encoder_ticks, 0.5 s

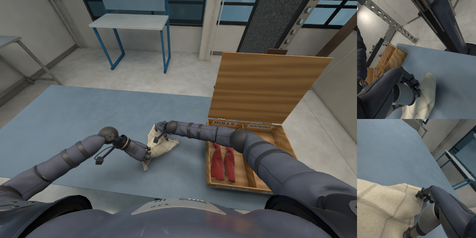R joints 49 7 -89 72 29 -42 38, 502 112 14, 1 1 -100, 71 70 2, 92, tips 15 -9 123, 21 96 126, 4 100 125, -13 96 122, -27 95 107. L joints 11 55 -41 115 84 -67 -89, 328 185 83, 18 -10 -98, 48 88 0, 0, tips 16 -45 122, 20 -57 126, 4 -53 124, -12 -50 122, -28 -52 109. Torso joints 835. Base. Head 0 54. Camera 122 0 716, 58 0 -81, 0 -100 0
2607,2132,1038,2872,2374,1570,2483,92,15,-9,123,21,96,126,4,100,125,-13,96,122,-27,95,107,2174,2679,1586,3358,3002,1290,1038,0,16,-45,122,20,-57,126,4,-53,124,-12,-50,122,-28,-52,109,835,0,0,2048,2048,2666

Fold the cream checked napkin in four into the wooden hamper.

2611,2117,1037,2849,2386,1570,2472,96,15,-14,123,21,108,124,4,109,125,-13,106,122,-28,105,102,2174,2679,1586,3358,3003,1289,1038,0,17,-56,117,20,-46,122,4,-50,123,-12,-50,122,-28,-52,109,835,0,0,2048,2047,2666
